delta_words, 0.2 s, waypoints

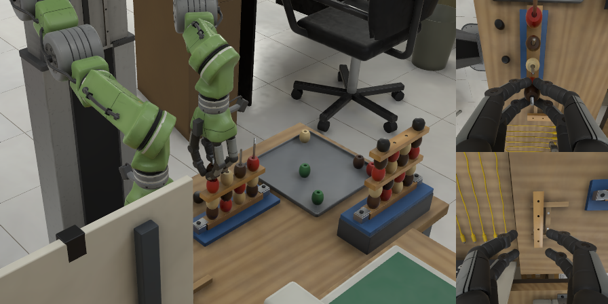R -113 889 989, 0 100 0, 74 0 68, 45, tips 18 -30 147, 18 31 146, -18 31 146, -18 -31 146. L -9 862 1194, 0 100 1, 68 0 -73, 1, tips 18 8 146, 18 -8 146, -18 -8 146, -18 9 146. Base. Camera 1019, 1 57 82, 100 -3 0

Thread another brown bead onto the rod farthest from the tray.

R right 0 close 1i500500500m500500500r500500500 L left 1 down 5 away 1 tipaway 0 close 1t500500500i500501500m500501500r500499500 B500500500
